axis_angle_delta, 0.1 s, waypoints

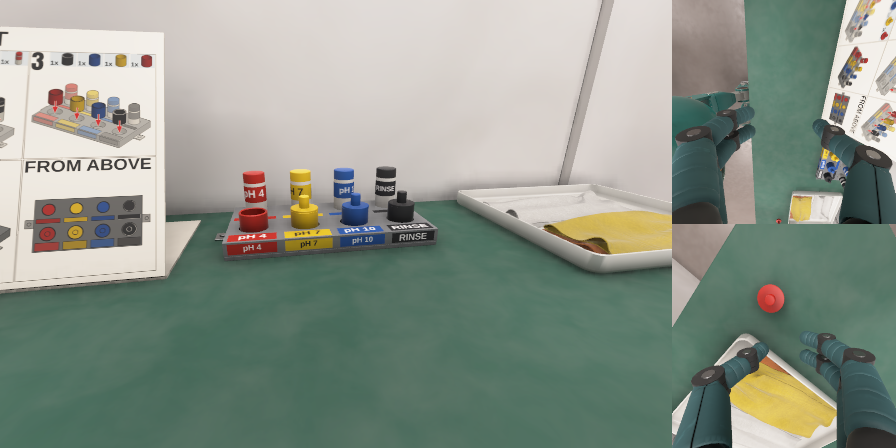R 395 -640 891, -1 0 -100, -71 70 1, 34, tips 0 -26 146, 12 25 147, -12 25 147. L 369 249 1152, 0 1 -100, 100 -1 0, 64, tips 0 41 145, 12 -40 147, -12 -40 147. Base. Head -12 20. Camera 193 -19 999, 92 -20 -34, -21 -98 0

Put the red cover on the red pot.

right position: -1.4 -3.6 -0.8; rotation: -0.72 0.69 0.00 1.6; gripper: 3.3; thumb: 0.0 0.0 0.0; index: 0.0 0.0 0.0; middle: 0.0 0.0 0.0
left position: 0.0 0.0 0.0; rotation: -0.17 -0.67 -0.72 0.3; gripper: 6.5; thumb: 0.0 0.0 0.0; index: 0.0 0.0 0.0; middle: 0.0 0.0 0.0
base: 0.0 0.0 0.0
head: 0.2 0.0
